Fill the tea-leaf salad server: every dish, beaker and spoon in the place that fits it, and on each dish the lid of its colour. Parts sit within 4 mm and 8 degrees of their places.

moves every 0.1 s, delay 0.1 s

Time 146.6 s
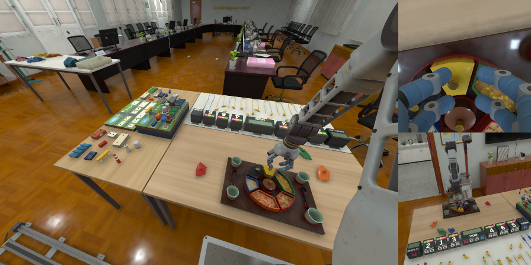C542 R597639347500600500589500454027t518478647i518522647m482520646r482480646e578496302 E515542

R555501534500520500500r500499500
R555500534500520499500
R555501534500520499500
R554501534500521499500
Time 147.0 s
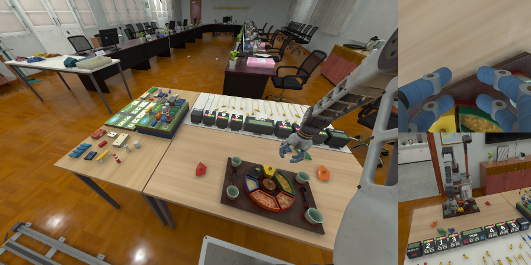C542 R620639361500600500572500431027t518478647i518522647m482521647r482479646e590506307 E515542

R555503534500521500500
R554506534501520500500
R551515531501518499500
R544521528500516499500
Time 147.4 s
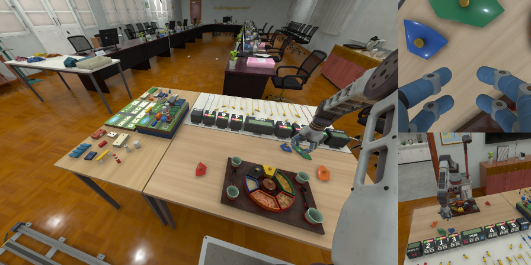C542 R647641377499600500544500410027t518478647i518522647m482521647r482479646e604529314 E515542

R533520521500512499500
R520515513501507499500
R509507506501503499500
hold
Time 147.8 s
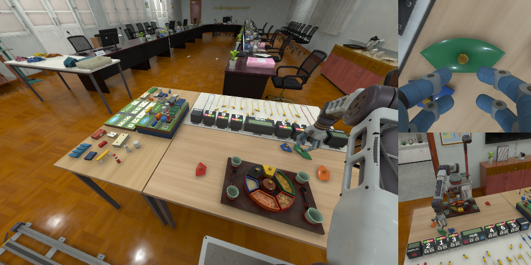C542 R659649385499600499530500405027t518478647i518522647m482521647r482479646e609545317 E515542

hold
hold
R501507501500501500500
R501514501500502500500
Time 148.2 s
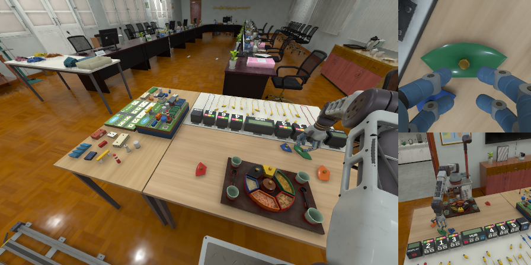C542 R659649385500600500530500405027t518478647i518522647m482521647r482479646e609545317 E515542

R500518501
R500516500
R500514500
R500508500
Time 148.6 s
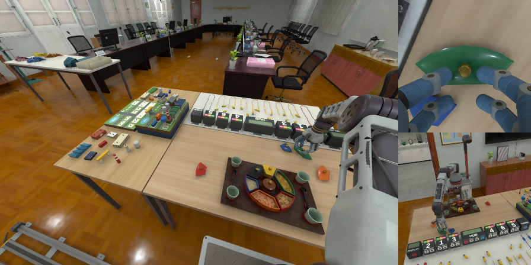C542 R660656385500600500528500404027t518478647i518522647m482521647r482479646e610550318 E515542

hold
R500501500
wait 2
R500501500t500504500i500496500m500496500r500503500
Rt500506500i500495500m500495500r500504500
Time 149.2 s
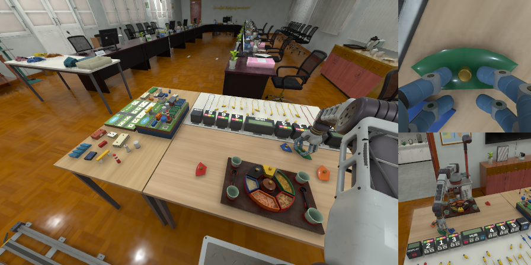C542 R660658385500600500528500404027t518478647i518522647m482521647r482479646e610551318 E515542

R500501500i500495500m500495500r500504500
Rt500506500i500495500m500494500r500505500
Ri500495500m500495500r500504500
Rr500504500
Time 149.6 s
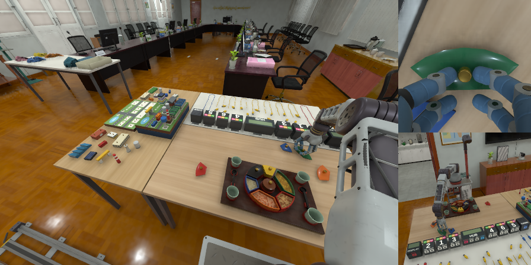C542 R660658385500600500528500404014t518486647i518516647m482515647r482484646e610551318 E515542

Rt500503498i500496498m500497498r500502499
Rt500506497i500491496m500493496r500506497
Rt500507496i500490495m500492496r500508496
R499499499t500507497i500490496
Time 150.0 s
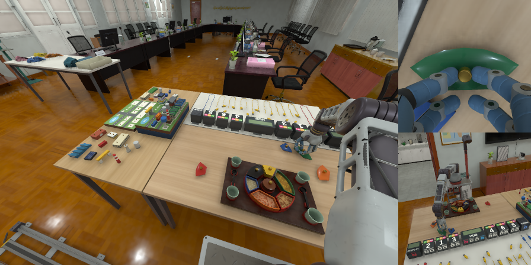C542 R660658385500600500528500404012t518487646i518514646m482509644r482489645e610551318 E515542

R495494495r500504499
R489486490500501500500
R479474480500502500500
R468465471500502500500
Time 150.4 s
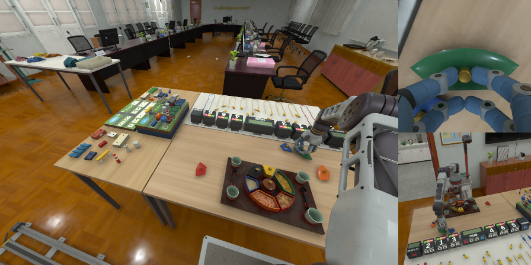C542 R657655383500600500527500404011t518487646i518514646m482506643r482492643e609546317 E515542

R460462463500502500500
R456468460500502500500
R454479458500503500500
R454489457499503501500
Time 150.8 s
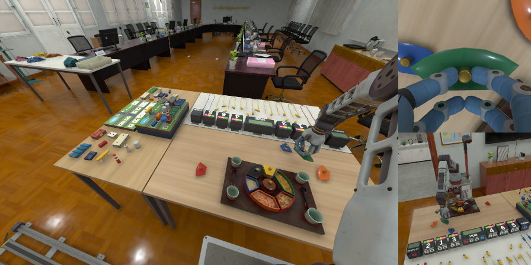C542 R641641369501600501524501403011t518487646i518514646m482506643r482492644e600517309 E515542

R454496457499503501500
R454499458499503501500
R454500458499503500500
R456501459499503500500
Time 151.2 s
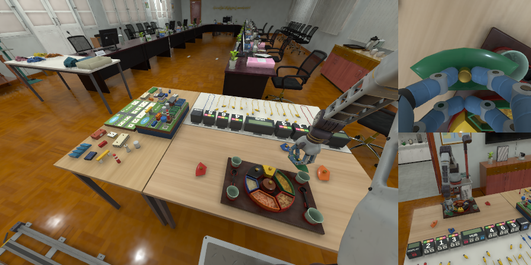C542 R621638350500600501520500402011t518487646i518514646m482506643r482492644e590501301 E515542

R459504462
R464509466500502501500
R474511476
R484510485
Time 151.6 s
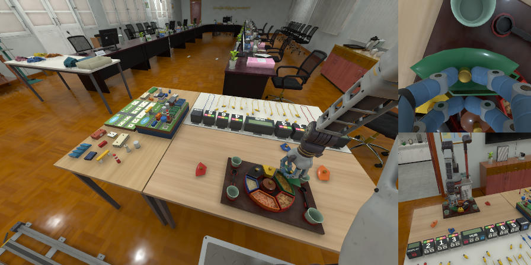C542 R603640334500600500516500401011t518487646i518514646m482506643r482492644e583494297 E515542

R492506493
hold
hold
R501500501
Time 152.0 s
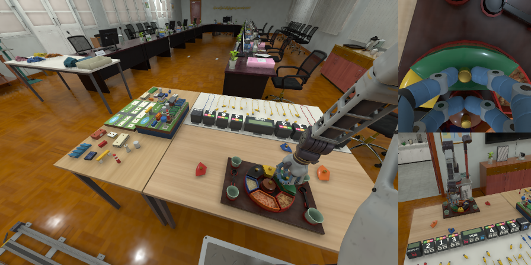C542 R599643330500600500516500401011t518487646i518514646m482506643r482492644e582494297 E515542

hold
R500501500
R500503500
R500505500
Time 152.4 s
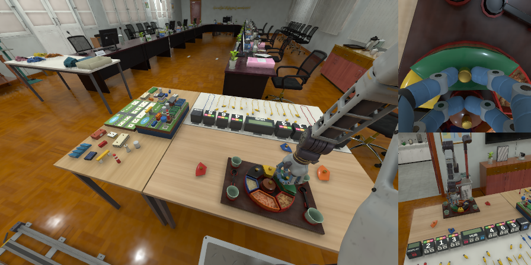C542 R599643330500600500516500401011t518487646i518514646m482506643r482492644e582494298 E515542

R500506500
R500506500
R500505500
hold
